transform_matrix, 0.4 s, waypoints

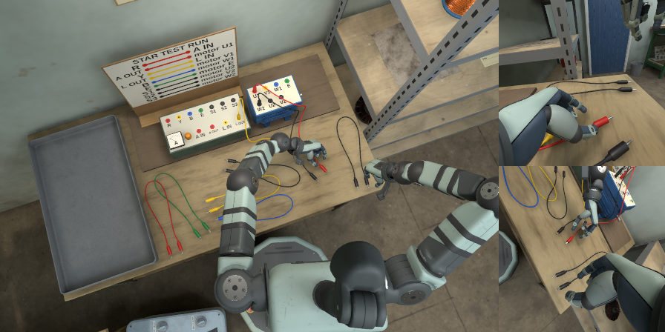R 383 -257 971, -29 -16 -94, 81 49 -33, 17, tips 13 19 104, 12 60 105, 6 36 62, -8 34 55. L 490 -108 859, -53 -40 -75, -60 80 -1, 16, tips 13 -19 105, 13 -60 105, 6 -36 62, -8 -34 55. Base. Camera 141 171 2268, 24 -1 -97, -6 -100 0
right matrix: -0.515 0.807 -0.290 0.383 0.857 0.491 -0.156 -0.257 0.017 -0.329 -0.944 0.971; gripper: 0.017; thumb: 0.013 0.019 0.104; index: 0.012 0.060 0.105; middle: 0.006 0.036 0.062; ring: -0.008 0.034 0.055
left matrix: -0.604 -0.599 -0.525 0.490 -0.443 0.801 -0.403 -0.108 0.662 -0.011 -0.749 0.859; gripper: 0.016; thumb: 0.013 -0.019 0.105; index: 0.013 -0.060 0.105; middle: 0.006 -0.036 0.062; ring: -0.008 -0.034 0.055
base: 0.000 0.000 0.000

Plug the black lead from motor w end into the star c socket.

right matrix: -0.524 0.799 -0.296 0.383 0.851 0.501 -0.155 -0.256 0.024 -0.333 -0.943 0.971; index: 0.012 0.061 0.105; middle: 0.006 0.036 0.063; ring: -0.008 0.035 0.055
left matrix: -0.605 -0.599 -0.525 0.485 -0.443 0.801 -0.403 -0.101 0.662 -0.011 -0.750 0.874; index: 0.013 -0.059 0.105; middle: 0.006 -0.036 0.063
